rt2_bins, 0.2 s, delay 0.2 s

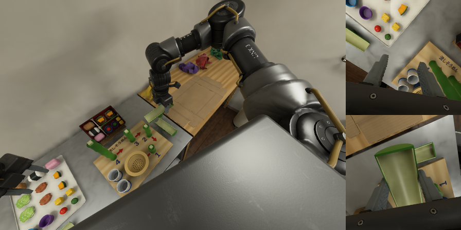R 487 -183 206, 0 0 -100, -98 -18 0, 51. L 380 358 255, 0 0 -100, 73 -68 0, 54. Base. Camera 113 -37 710, 50 -28 -82, -49 -87 0

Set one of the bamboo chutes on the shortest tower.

0 119 163 125 128 129 140 163 128 128 128 128 128 128 130 128 128 128
